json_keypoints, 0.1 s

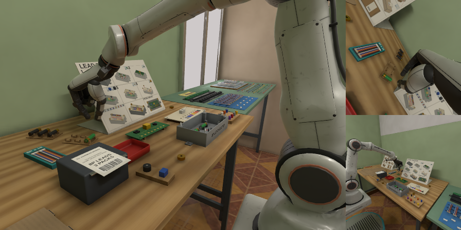R 711 -1 94, 15 -21 -97, 93 37 6, 6, tips 21 47 176, 22 86 178, 9 62 106, -14 57 94, -30 55 85. Base. Camera 120 428 317, 49 -82 -31, -85 -52 2
{"arm": {"points": [693.1, 24.3, 210.1, 698.7, -5.4, 93.3, 722.3, 4.1, 94.8], "thumb": [21.2, 47.1, 176.4], "index": [22.2, 85.6, 177.9], "middle": [9.2, 62.3, 105.6], "ring": [-13.7, 57.5, 93.7], "little": [-30.5, 55.0, 84.5]}, "base": [0.0, 0.0, 0.000]}

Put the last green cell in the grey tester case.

{"arm": {"points": [698.8, 28.7, 192.1, 705.4, 0.4, 75.0, 729.1, 10.4, 76.7], "index": [21.8, 85.7, 178.1], "middle": [9.1, 62.1, 105.6], "ring": [-13.7, 57.6, 93.7], "little": [-29.8, 55.7, 83.8]}, "base": [0.2, -0.1, 0.000]}
